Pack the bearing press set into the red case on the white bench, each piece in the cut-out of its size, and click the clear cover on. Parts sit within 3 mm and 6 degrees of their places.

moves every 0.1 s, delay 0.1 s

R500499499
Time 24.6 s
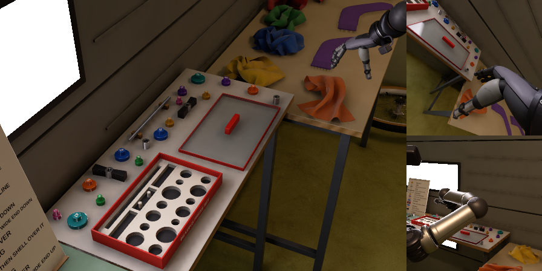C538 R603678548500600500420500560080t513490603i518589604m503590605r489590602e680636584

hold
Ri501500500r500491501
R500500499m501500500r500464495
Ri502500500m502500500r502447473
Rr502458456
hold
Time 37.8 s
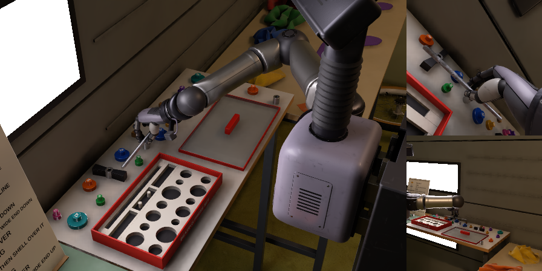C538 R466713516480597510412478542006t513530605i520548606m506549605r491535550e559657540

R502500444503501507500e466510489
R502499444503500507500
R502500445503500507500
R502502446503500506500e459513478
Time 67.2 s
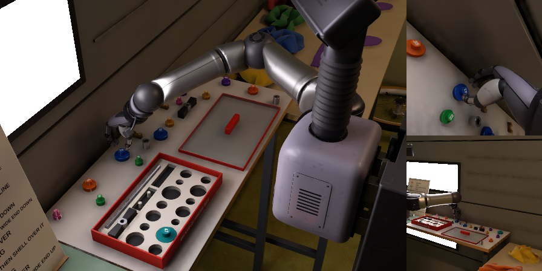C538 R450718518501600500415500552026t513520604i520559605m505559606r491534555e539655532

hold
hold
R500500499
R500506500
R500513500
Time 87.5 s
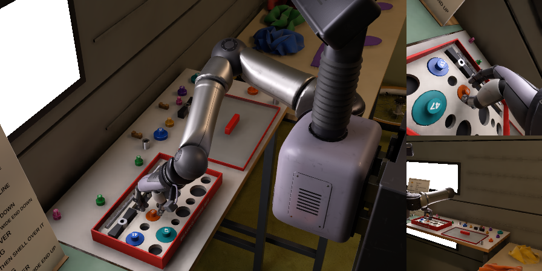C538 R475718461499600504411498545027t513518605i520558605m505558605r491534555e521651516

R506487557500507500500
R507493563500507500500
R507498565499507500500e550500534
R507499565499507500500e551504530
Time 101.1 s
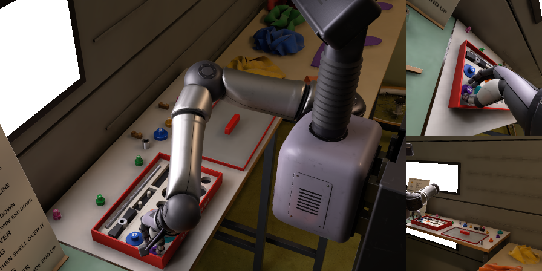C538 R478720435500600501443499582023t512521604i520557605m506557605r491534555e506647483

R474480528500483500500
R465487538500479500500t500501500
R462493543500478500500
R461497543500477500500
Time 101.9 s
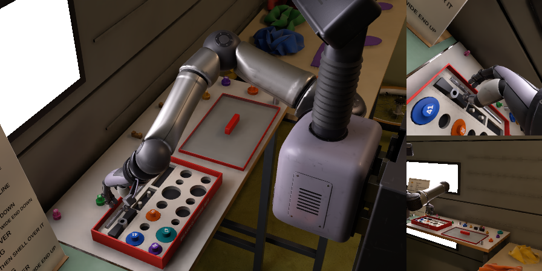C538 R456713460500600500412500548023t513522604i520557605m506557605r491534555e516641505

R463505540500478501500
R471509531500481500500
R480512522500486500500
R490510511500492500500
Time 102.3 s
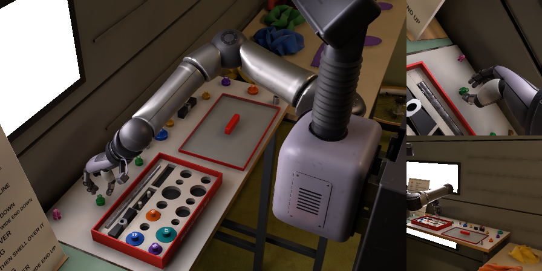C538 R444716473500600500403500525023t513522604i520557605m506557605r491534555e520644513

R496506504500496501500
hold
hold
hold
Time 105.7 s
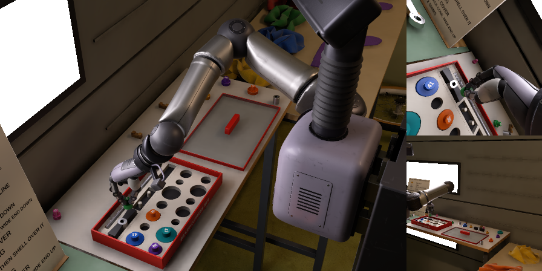C538 R463711458499600500401499515004t513529605i520544605m505548606r491535550e523638515

R518519485500498499500r500500501e492512495
R509514493m500495498
hold
hold
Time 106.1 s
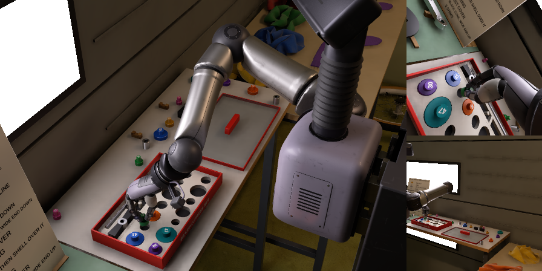C538 R471716451500600500401500512004t513529604i519544605m505548606r491535550e521641513

hold
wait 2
R500501499501500501500
R500503499501500502500
R500505499
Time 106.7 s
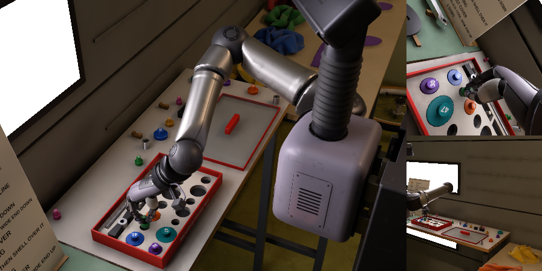C538 R471717451500600500401500512004t513529604i519544605m505548606r491535550e521642513

R500506499
R500507499t498505499i501500500
R500507499
R500507499
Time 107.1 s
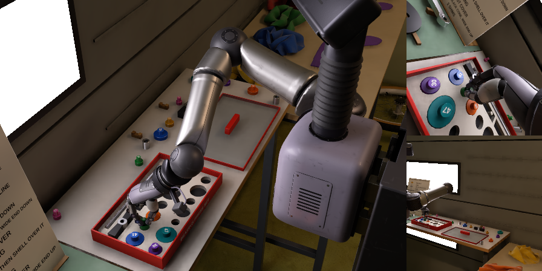C538 R471719451498600501401498512004t513529604i519544605m505548606r491535550e520643513

R500506499
R500504499t499506498i499498499
hold
R501501500
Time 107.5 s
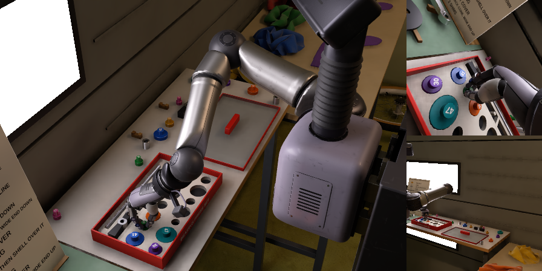C538 R471721451498600500401498512004t512529605i520544605m505548606r491535550e519644512

Ri500500501
hold
hold
Rt499503499i500499499m500497499
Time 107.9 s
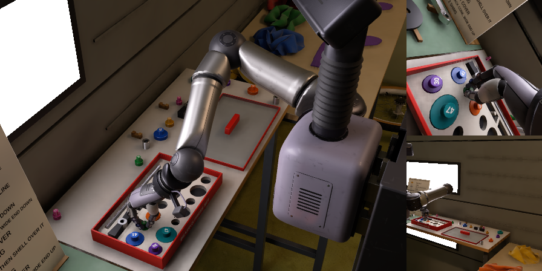C538 R471721451498600500401498512004t512529605i520544606m505548606r491535550e519644512

Rt500499500i500500499m500499500
Rt500499500i500502500m500502500
R500500499t500498500i500503500m500503500
Rt500497500i500504500m500505500
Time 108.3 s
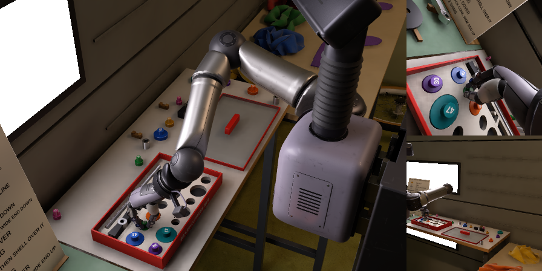C538 R471721451498600500401498512006t512527605i520545605m505548606r491535550e519644512

Rt500494500i500509500m500508500r500499501
Rt500496499m500508499r500499503
Rt500498499i500506500m500504499r500499504
Ri500503500r500499504
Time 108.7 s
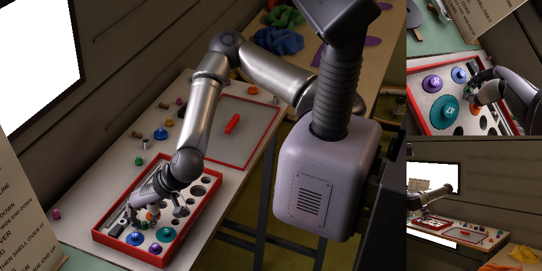C538 R471722451498600500401498512019t512523605i520553605m505556606r491535551e519644512

Rm500499500
R500494501
R500483503500501500500t500500501
R498477515500504500500
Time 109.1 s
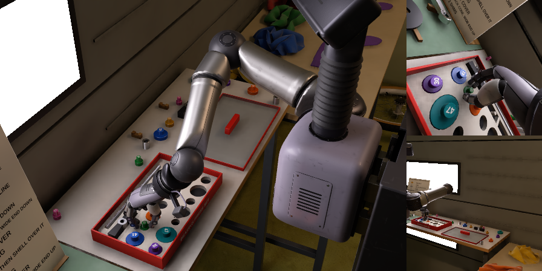C538 R471721451498600500401498512021t512523604i520555605m505556605r491534555e519644512

R495477534500508500500
R492484552500511500500e529493529
R491491562500513500500e532498531
R490496566500513499500e532502530
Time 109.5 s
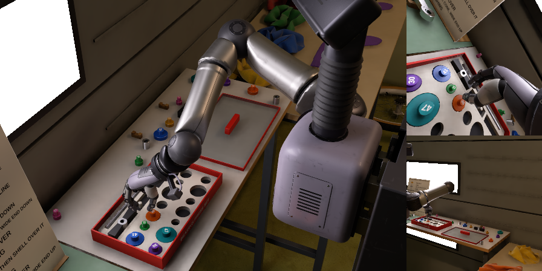C538 R470714461498600500402498519021t512523605i520556605m505556605r491534555e526639518

R490499567500513499500
R489499567500513500500
R490500567500513500500
R490501566500513500500
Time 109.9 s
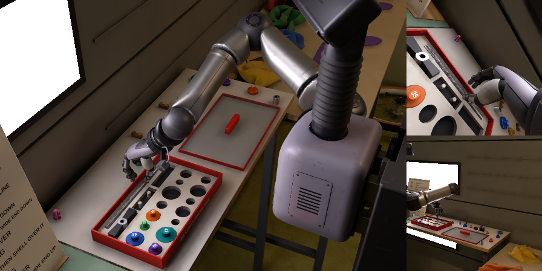C538 R466714484499600500406499534021t512523605i520556605m505556605r491534555e536640527

R491504563500513500500
R492507553500511500500e513508509
R494511538500509500500e506511506
R497512522500506500500
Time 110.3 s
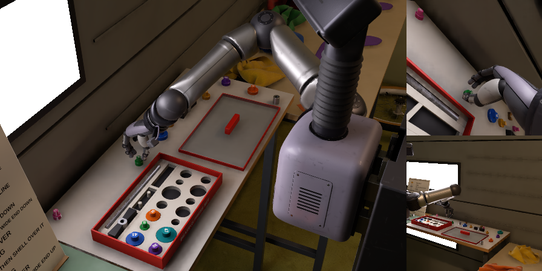C538 R463715506499600500412500548021t512523605i520556605m505556605r491534555e543642532

hold
hold
R500500499
R500500499
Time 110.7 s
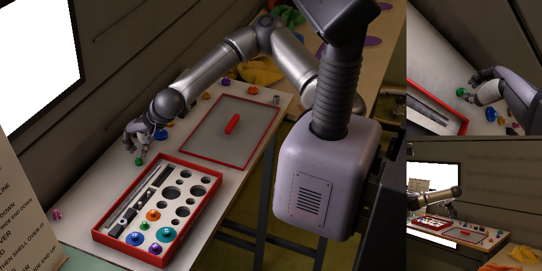C538 R462718512499600499415500552021t512523605i520556605m505556605r491534555e544644533

hold
R500501499
R500506499
R500512499
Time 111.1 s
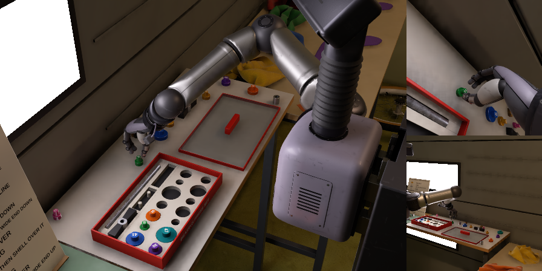C538 R462718512499600500415500552021t512523605i520556605m505556605r491534555e544644533

R500514499
R500513499
R500508499
hold
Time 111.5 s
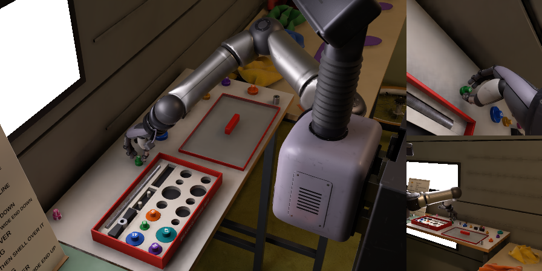C538 R462723512499600500415500552021t512523605i520556605m505556605r491534555e543646533

hold
hold
Rt500505500i500497500m500496500
Rt500506500i500496500
Rt500506500i500496500m500495500
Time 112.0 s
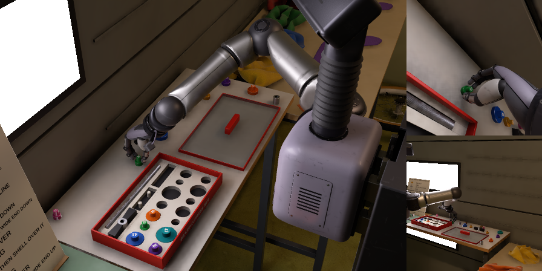C538 R462724512499600500415500552017t512525605i520554605m505554605r491534555e542647533

Rt500506500i500495500m500495500
Rt500505500i500495500m500495500
Rt500506500i500495500m500495500
Rt500502499i500499500m500499500
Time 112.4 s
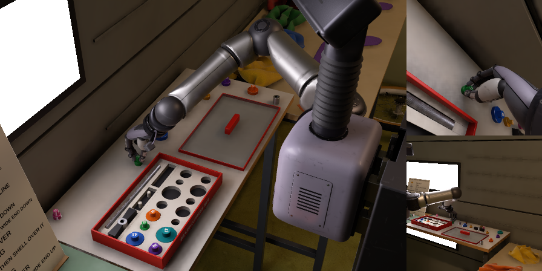C538 R462724512499600500415500552006t512530605i520549606m505549606r491534555e542647533

Rt501507497i499498499m500498498
R500498499t501509497i499497499m500497498r500500498
R500489499
R502477497500502500500i499496499m500496499r500500497
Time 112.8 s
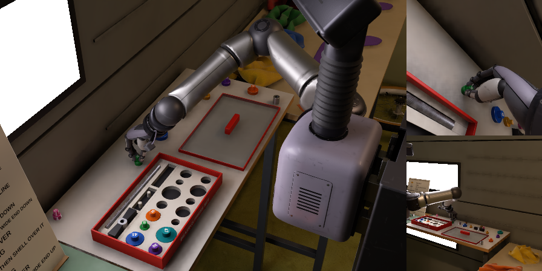C538 R462723512499600500415500552005t513532605i520549606m505549605r491534554e543646533

R510467487500508500500
R520464476500513499500m500495498r500500498
R531471463500517499500e500483495
R538482455501518499500r500500498e493489493
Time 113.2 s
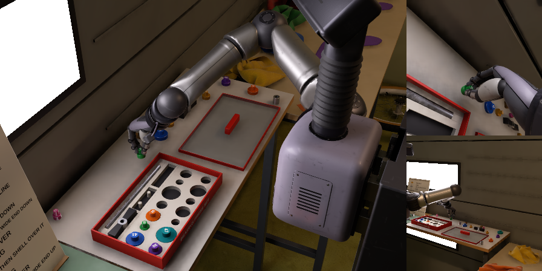C538 R466713507499600499420500560005t513532605i520549606m506549606r491534551e544641532

R542491451501519500500e485490488
R544497450501520500500e478492484
R545499449500520500500r500501499e473493480
R544501449500520499500e468497477
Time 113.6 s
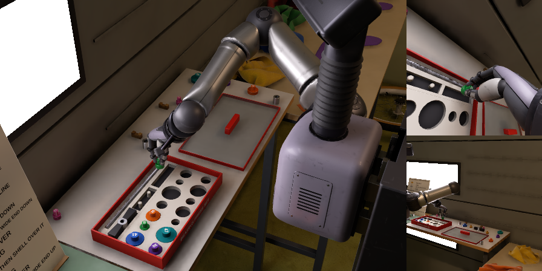C538 R480710491499600500436500577005t513532605i520549606m506549605r491534550e540638529

R542506452500518499500
R538512457500517499500
R528518468500514500500r500501499
R517519480500511500500
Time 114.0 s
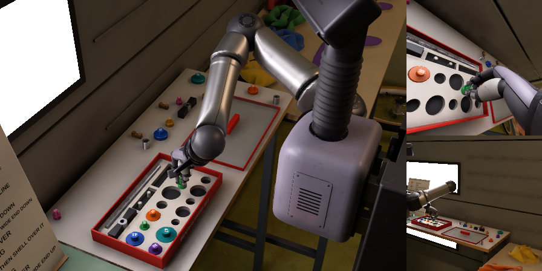C538 R494712476499600500453500588005t513532605i520549606m506549605r491535549e529637521

R508514490
hold
hold
hold
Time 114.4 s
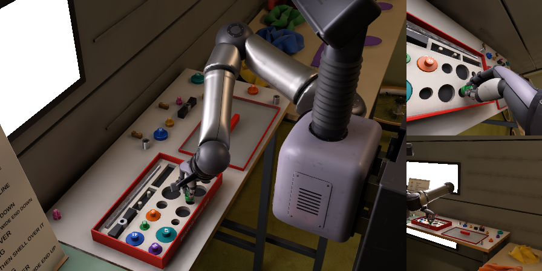C538 R497717472499600500460500592005t513532605i520549606m506549605r491536548e523641516

hold
R500500499
R501501499
R502502498
R502503498
R501504498
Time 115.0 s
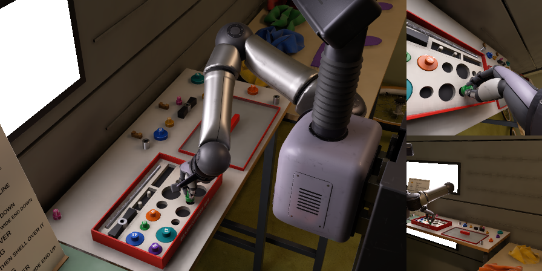C538 R497718472499600500460500592005t513532605i520549606m506549605r491536548e523641516

R501505499
R500506499
R500506499
R500507499
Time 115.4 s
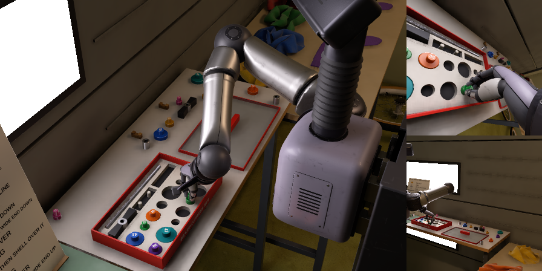C538 R497719472499600500460500592005t513532605i520549606m506549605r491536548e522642515

R500507499
R501506499
hold
hold
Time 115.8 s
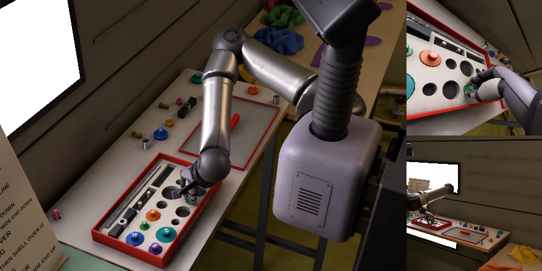C538 R497722472499600500460500592005t513531605i520549606m506549605r491536548e521643515

hold
Rt500506498i500497499m499497499
Rt500502500i500499500m500499500
Rt500499500i500501500m500501500
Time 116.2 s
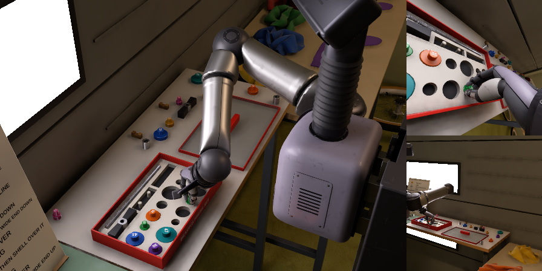C538 R497722472499600500460500592005t513531605i520549606m505549605r491536548e521644515

Rt500498500i500502500m501503500
Rt500497500i500504500m500504500
Rt500495500i500505500m500505500
Rt500491499i500506499m500508500r500499503
Rt500491499i500504499m500508500r500499504
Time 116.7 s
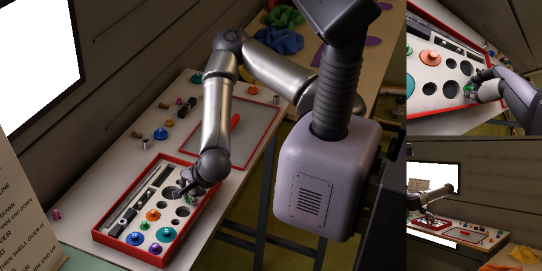C538 R497722472499600500460500592013t513528605i520554606m505553605r491536548e521644515

Rt500493499i500501500m500503500r500499505
Rt500498500m500499500r500499504
R499498499t500501500m500497500r500499503
R498489499501498500500t500502501
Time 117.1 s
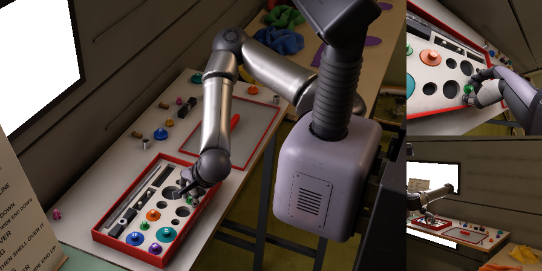C538 R497722472499600500460500592023t513521604i520556606m506557605r491534554e521644515

R494480499501495500500
R482477497500489500500
R469480496500483500500t500501500e507489503
R457486494500480500500
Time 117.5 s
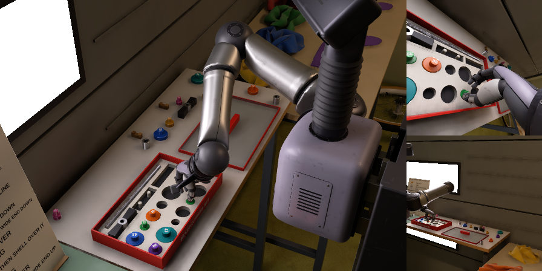C538 R494716471500600500453500588021t513522605i520555606m506556605r491533555e523640515

R452492494500478500500
R450496493500478500500
R451498493500477501500
R451499493500477501500
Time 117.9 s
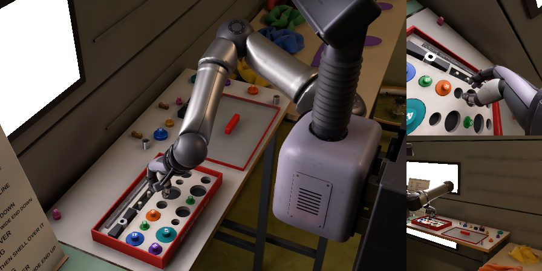C538 R478713469500600500432500574020t513523605i520555606m506556605r491533555e523638515

R451500494500477501500
R451500494500477501500
R451500494500477500500
R451500493500477500500e491511493
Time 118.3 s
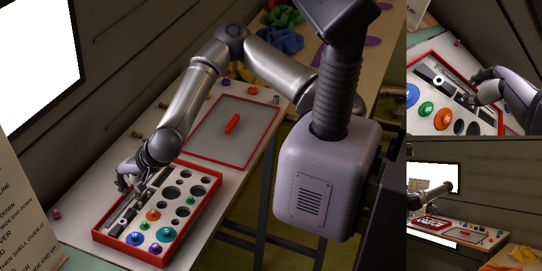C538 R461713468500600500415500553020t513523605i520555606m506556605r491533555e521639513

R450500493500478501500e490513492
R450500493500478501500e489516491
R450500494500478501500e488515488
R451500493499477500500
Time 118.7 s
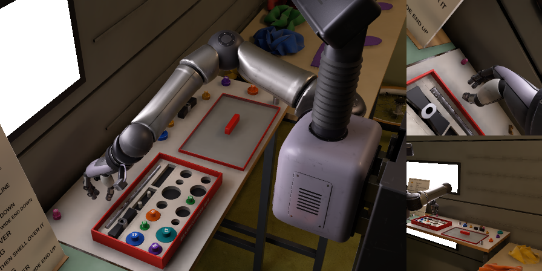C538 R444714466500600500404500529020t513523605i520555606m506556605r491533555e518643510

R451501493499477501500
R452503493499477501500
R454506493500478501500
R463510495500482501500
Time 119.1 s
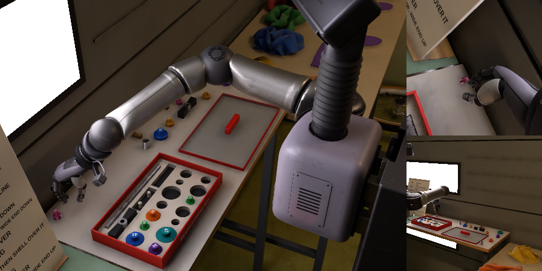C538 R427714464501600500400501502020t513523605i520555606m506556605r491533555e513649504

R474513496500486501500
R486511497500491501500
hold
hold
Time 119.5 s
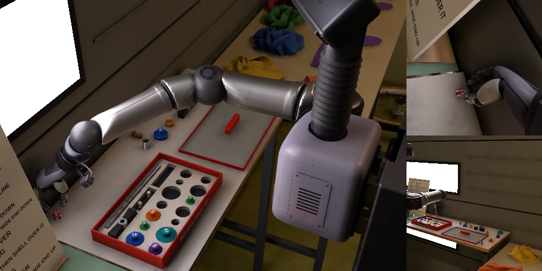C538 R418718463500600500401500486020t513523605i520555606m506556605r491533555e509658496

hold
hold
R501506500
R502512500
R502515500
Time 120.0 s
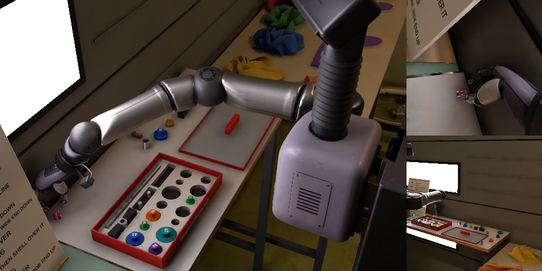C538 R418719463500600500401500485020t513523605i520555606m506556605r491533555e508659496

R501513500
R501508499
hold
hold
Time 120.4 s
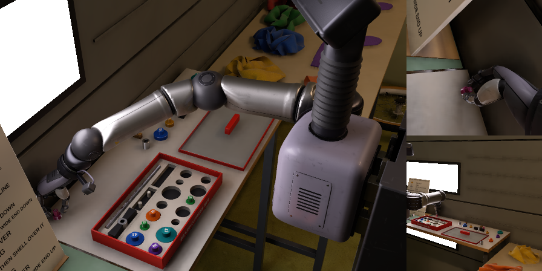C538 R418723463500600500401500485020t513523605i520555606m506556605r491533555e508661495

hold
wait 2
Rt500505500i500495500m500496501
Ri500494500
Rt500505500i500494500m500495500
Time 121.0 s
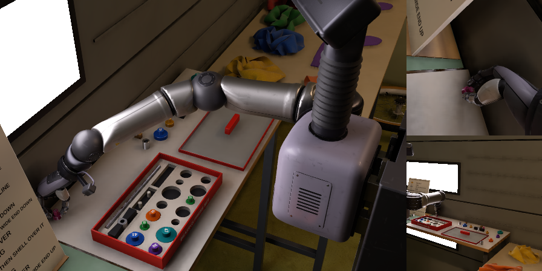C538 R418724463500600500401500485016t513525605i520553606m506554606r491533555e508661495

Rt500505500i500494500m500494500
Rt500505500i500494500m500494500
Rt500502500i500493500m500499500
Rt500504498i499498499m500497498
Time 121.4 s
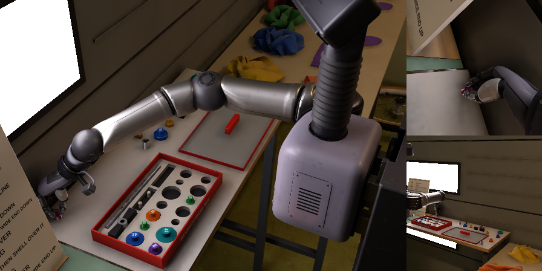C538 R418723463500600500401500485006t513529605i520546606m506549607r491533555e508661495

Rt500509497i499498498m499495497r500501498
R500498500t500506498i499500499m499496498r500500497
R500489500
R503478499r500500498
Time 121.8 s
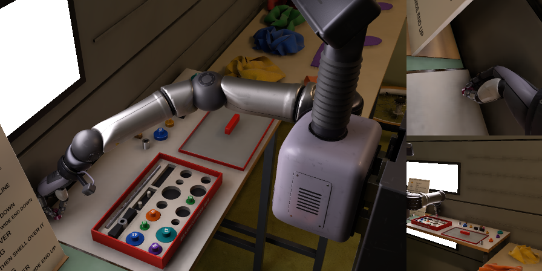C538 R418723463500600500401500485004t513530604i520545605m505549606r491534553e508661495

R514468498500499500500r500501498
R528463497500497500500
R543470495500496500500
R555480494500496500500
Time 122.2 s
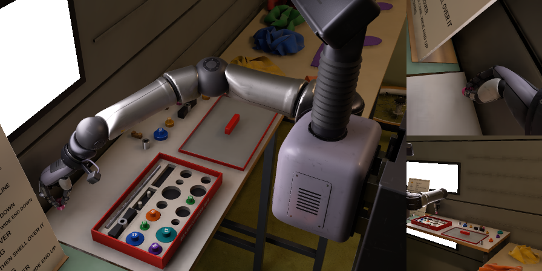C538 R423713462499600500401499484004t513530604i520545605m505549606r491535551e510655500

R562491493500496499500t500506498i500498499r500501499
R565496492500496499500t499507498m500495498e528484535
R565499492500496499500r500501498e527489531
R565500492500496499500
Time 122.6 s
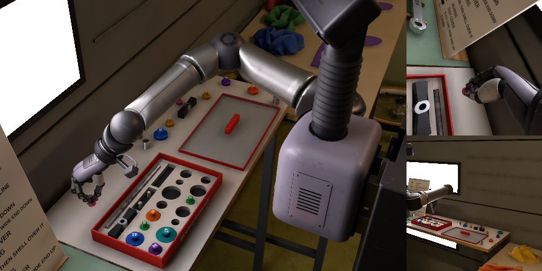C538 R444710460499600500402499479004t513530604i520545605m505549606r491535550e519645513

R565500492500496499500
R565500492500496499500
R565501492499496499500
R563502492500496499500e524500520
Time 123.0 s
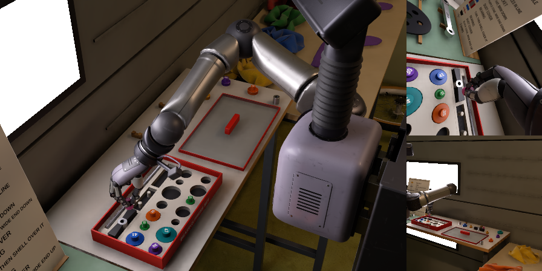C538 R466710458499600500403499475004t513530604i520544605m505549606r491536548e528642522

R559507493500496499500
R552513493500496499500
R537518495
R523519496500498500500t499504499i499500500m500496498
